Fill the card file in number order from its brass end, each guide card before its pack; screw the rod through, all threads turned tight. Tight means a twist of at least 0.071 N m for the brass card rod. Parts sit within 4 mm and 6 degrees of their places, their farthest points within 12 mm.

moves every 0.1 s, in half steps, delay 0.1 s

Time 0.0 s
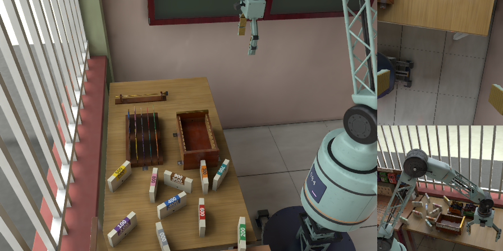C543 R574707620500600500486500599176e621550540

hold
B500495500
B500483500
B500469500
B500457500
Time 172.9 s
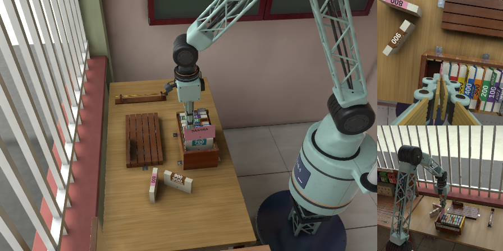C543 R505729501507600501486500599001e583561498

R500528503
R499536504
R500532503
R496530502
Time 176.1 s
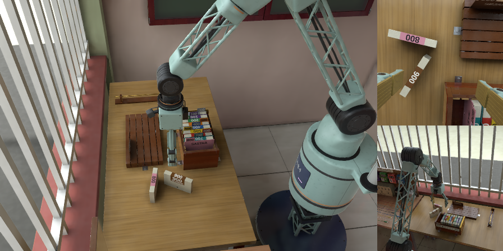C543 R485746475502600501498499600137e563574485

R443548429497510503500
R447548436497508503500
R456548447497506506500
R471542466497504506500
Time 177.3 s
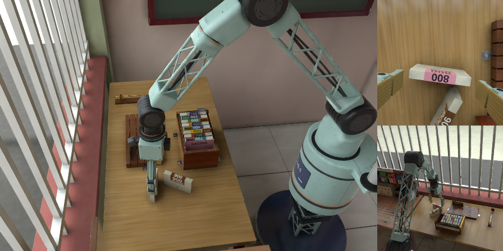C543 R472762459500600500505500600137e548588475

R501524499
R501516499
hold
hold
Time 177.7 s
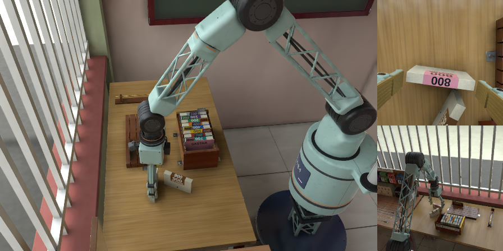C543 R472767459500600500505500600137e545591474

hold
R499500501500500500480
hold
R500500500
hold
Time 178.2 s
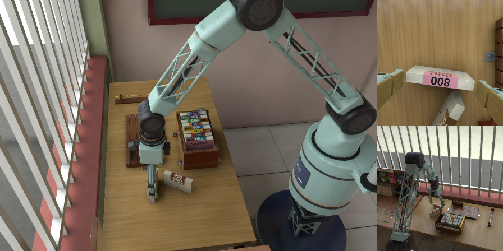C543 R472767459500600500505500600137e545591474

hold
hold
R500496500
R500478500
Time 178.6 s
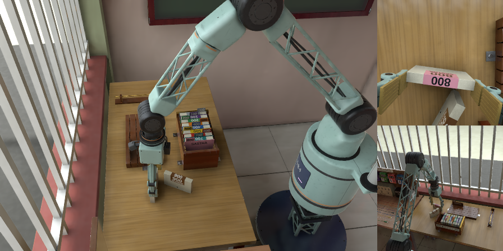C543 R472767459500600500505500600120e546591474

R501456501
R506428505500502500500
R512408511499506499500
R524400519499524499500
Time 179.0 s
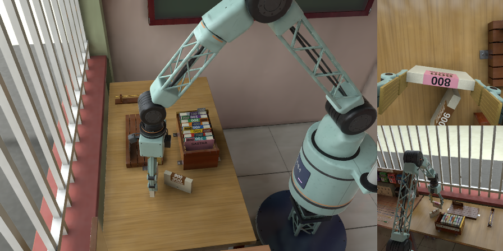C543 R473752460499600500507500600120e554582476

R533408527499544499500
R544424535499556499500
R555440544497560497500
R564464555496560499500
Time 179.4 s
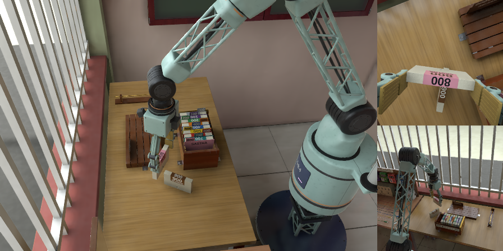C543 R481736466498600499540502592120e566573481

R570482560499560499500
R572496560499562499500
R574502559500562500500
R572506560501560499500
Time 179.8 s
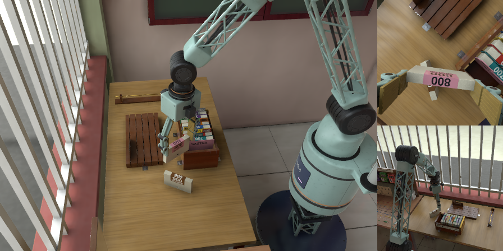C543 R496733479495600497577506564120e579564489

R572508560501558499500
R571512559501556499500
R566512555501550499500
R549516541501532499500
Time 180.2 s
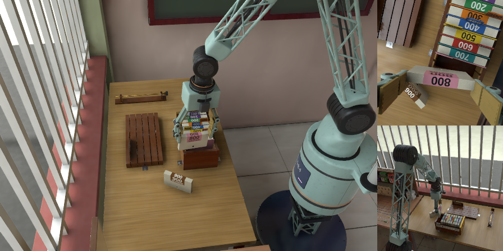C543 R512735492493600498597508525120e590558495

R531518525503514497500
R513512512
R503504503
hold
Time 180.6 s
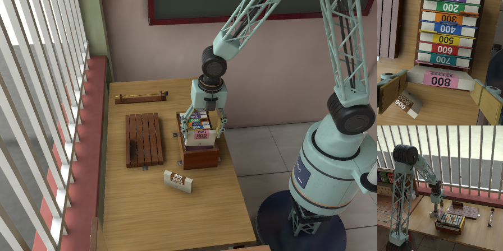C543 R518738497493600499599507514120e592557497

hold
R502514504
R500528508
R502534510
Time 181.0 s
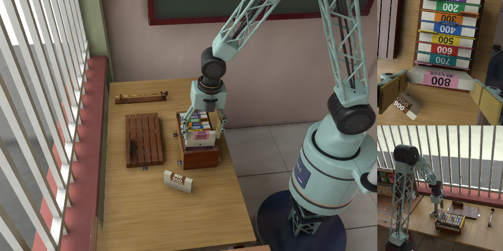C543 R518740497494600500599506514120e590558497

R506528505501502499500
R500524503503502497500
R496522502503500494500
R493524502501500490500
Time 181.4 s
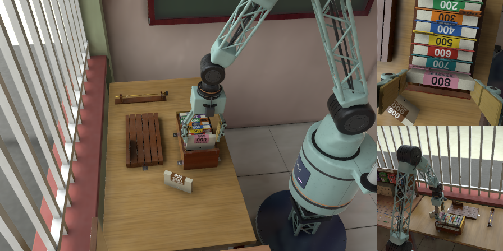C543 R518747498495600500599505514120e584561498

R494528500500500492500
R497532500
R500530500501500501500
R500522500
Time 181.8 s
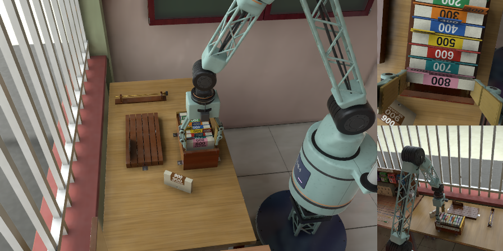C543 R517754499500600501599500514120e574566498

R499512499
R500504500
hold
hold
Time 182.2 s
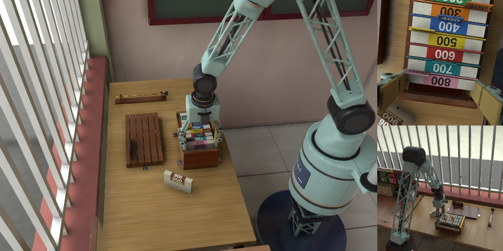C543 R517756498500600501599500514120e573567497

hold
R500500500500500500511
hold
hold
hold
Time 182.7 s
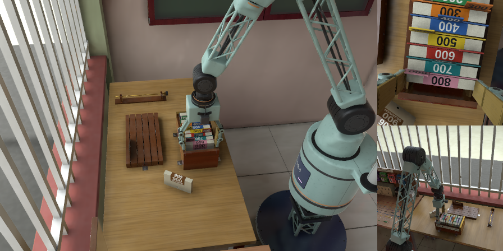C543 R517756498500600501599500514132e573567497

hold
R500496500
R500486500
R500454500
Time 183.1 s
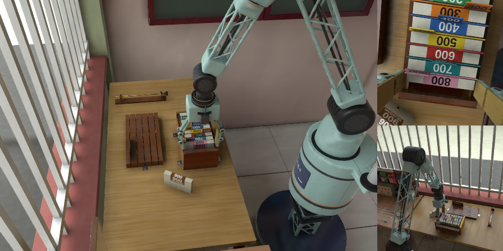C543 R517755498500600501599500514132e573567497

R500428500
R503446500
R500484500
hold
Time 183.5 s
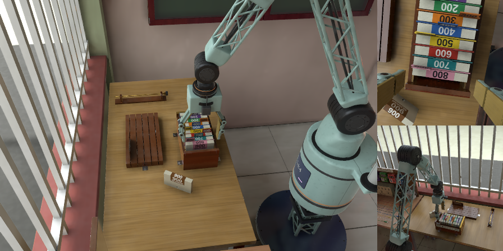C543 R517744498500600501599500514131e583561497

hold
R487484499500500500460
R470472500500500500460
R443474500500500500460
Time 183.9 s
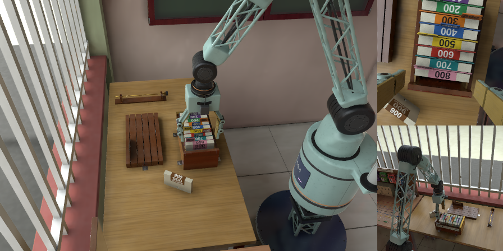C543 R515742498500600501599500514129e583561497

R414486500499500499460
R395498500499500499460
R390506500500500500460
R384512500500500503460
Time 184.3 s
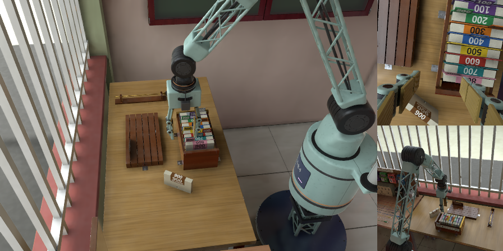C543 R496739498502600500599498514073e576565498

R380516499500500503460
R380516499499500504463
R380518499
R384518500
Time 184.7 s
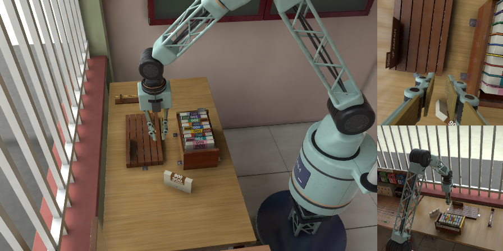C543 R470742498503600500599497514015e558577498

R387522500
R398528500
R414534500
R442538499
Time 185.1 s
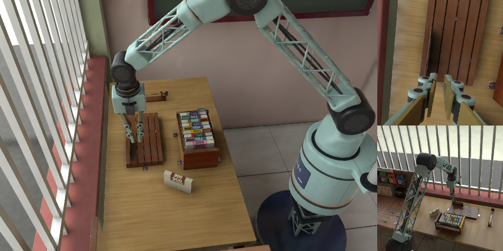C543 R445748498503600500599497514014e539595498

R470536500
R490522499
R497508500
hold
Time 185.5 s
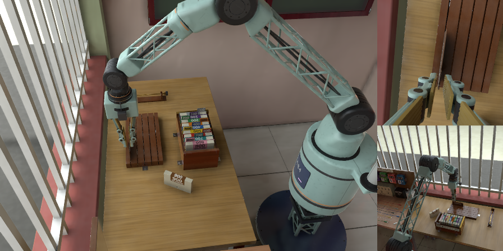C543 R441753498501600500599499514014e536599498

hold
R500512500
R500522500
R500528500
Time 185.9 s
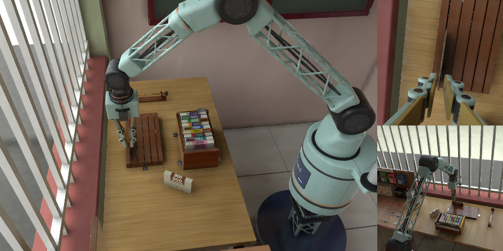C543 R441754498500600500599500514014e536599498

R500524500
R499514499
hold
hold
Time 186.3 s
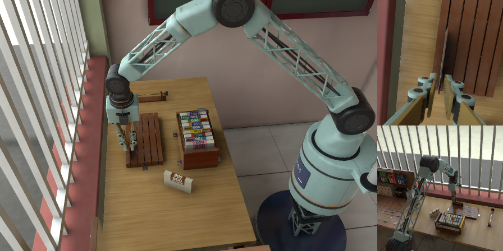C543 R441759498500600500599500514014e534601498

hold
R500500500500500500486
hold
hold
hold
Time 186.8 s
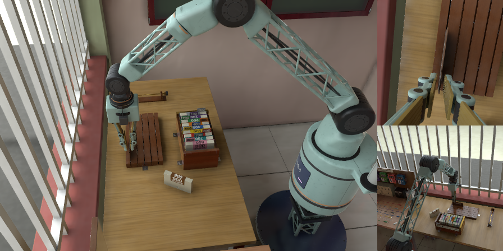C543 R441758498500600500599500514010e534601498

hold
hold
hold
hold
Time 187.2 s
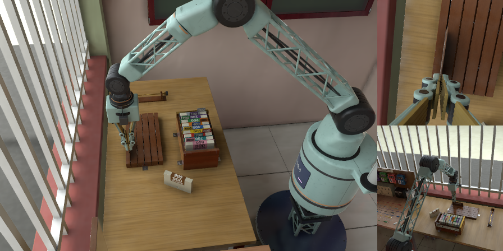C543 R441758498500600500599500514001e534601498

R500498500
R500480500
R501458501
R501428501
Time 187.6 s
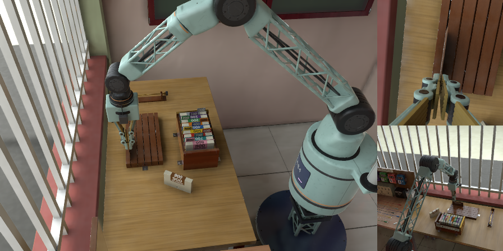C543 R441756498500600500599500514001e535600498

R504406501
R518392500501494499500
R533394500501482499500
R558410498501464499500
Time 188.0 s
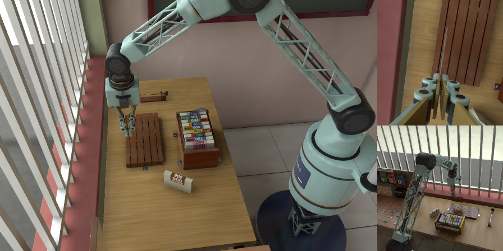C543 R444735498499600500598501518001e544590498

R581430500501450499500
R601458502503442497500
R612482501503440497500
R616496500503440497500
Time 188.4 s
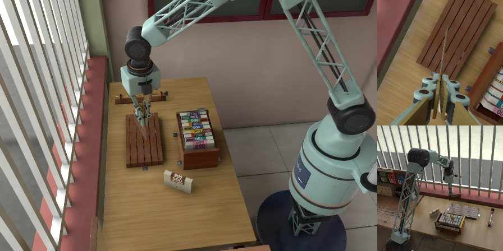C543 R462722498497600501585502553001e562575497

R616498500503440497500
R616500500503438497500
R616502500503438497500
R616500500503440497500
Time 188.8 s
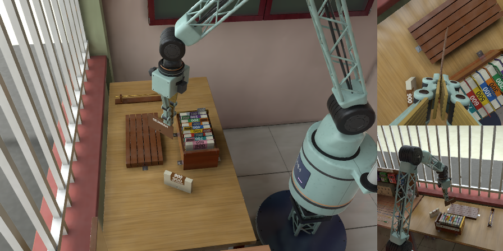C543 R488722498494600502551501586001e581563497

R616500500501440496500
R613502500500442497500
R608508500500444497500
R599516501500452497500
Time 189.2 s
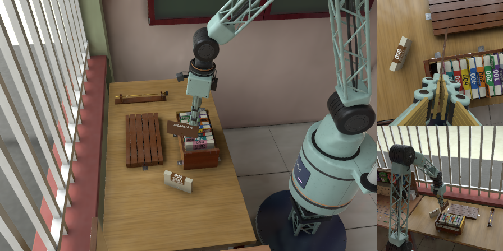C543 R515722498492600500504500600001e604552498

R584524500500466497500
R557532500501480496500
R527532500501492496500
R508522500
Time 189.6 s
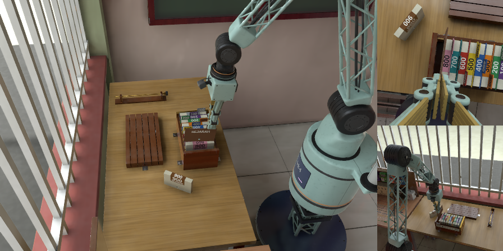C543 R528727498492600499486500599001e609551498

hold
hold
hold
R499514501
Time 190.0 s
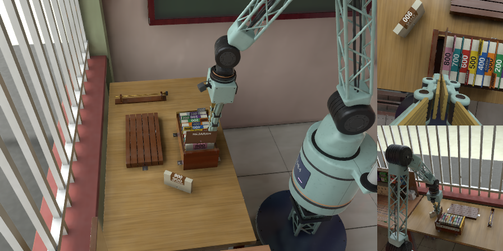C543 R528729498493600499486500599001e607551498

R497528503
R499536504
R503532503
R504530501
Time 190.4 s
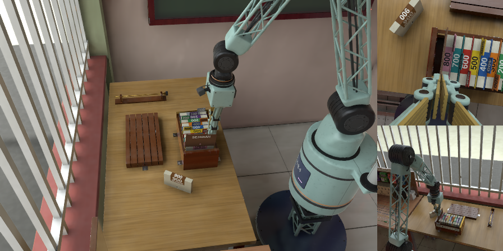C543 R528735499494600499486500599001e602553498

R504528501500500500500
R500524500501500496500
R496520499501500493500
R493524499502500491500
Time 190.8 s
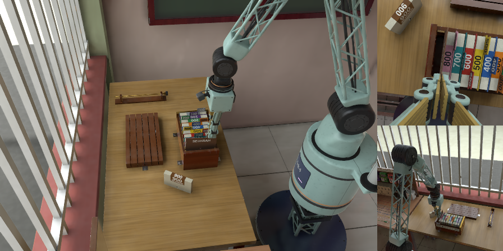C543 R528741499496600499486500599001e596555499

R493526499501500493500
R496530499
R499530501500500500500
R500522500
